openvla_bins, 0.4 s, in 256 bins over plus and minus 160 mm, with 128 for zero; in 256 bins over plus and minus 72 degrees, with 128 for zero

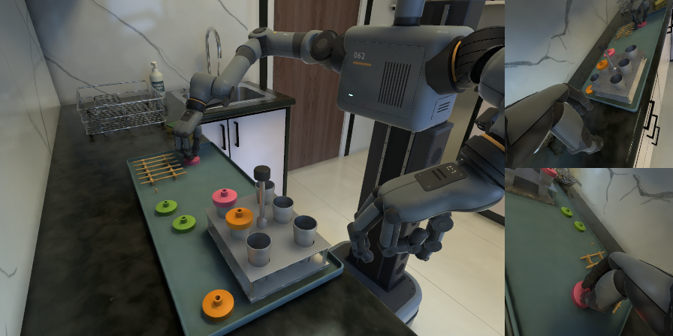R -192 -44 907, 0 88 47, -51 41 -76, 5, tips 17 34 123, 24 55 124, 6 57 125, -13 40 61. L 184 103 372, 1 87 49, 99 4 -10, 54, tips 17 -11 124, 27 -82 125, 6 -82 124, -13 -40 67. Base. Camera 428, -2 -88 -48

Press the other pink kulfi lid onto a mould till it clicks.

139 116 111 128 127 128 0 128 128 128 128 128 128 128 128 128 128 129 126 128 128 128 128 128 128 145 128 128 128 128 128 128 128 128 128 128 128 128 128 128 128
